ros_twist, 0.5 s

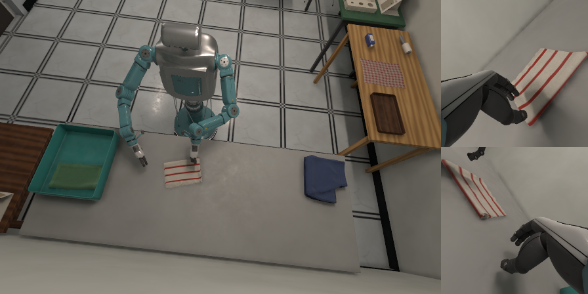R 666 -222 851, 26 9 -96, 78 56 26, 46, tips 15 16 124, 21 78 126, 4 78 126. L 614 111 885, 0 0 -100, -100 -9 0, 36, tips 15 -21 124, 21 -72 126, 4 -72 125. Base. Camera 1071 253 2195, -39 2 -92, -10 99 6

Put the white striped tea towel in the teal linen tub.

right_twist: {linear: {x: 0.006, y: 0.096, z: 0.017}, angular: {x: -0.03, y: 0.23, z: -0.08}}
right_gripper: {position: 0.038}
right_thumb: {thumb_x: 0.000, thumb_y: 0.011, thumb_z: 0.000}
right_index: {index_x: 0.000, index_y: -0.007, index_z: 0.000}
right_middle: {middle_x: 0.000, middle_y: -0.006, middle_z: 0.000}
left_twist: {linear: {x: -0.002, y: -0.005, z: -0.026}, angular: {x: 0.00, y: 0.00, z: 0.07}}
left_gripper: {position: 0.036}
left_thumb: {thumb_x: 0.000, thumb_y: 0.000, thumb_z: 0.000}
left_index: {index_x: 0.000, index_y: 0.000, index_z: 0.000}
left_middle: {middle_x: 0.000, middle_y: 0.000, middle_z: 0.000}
cmd_vel: {linear: {x: -0.002, y: 0.001}, angular: {z: -0.003}}
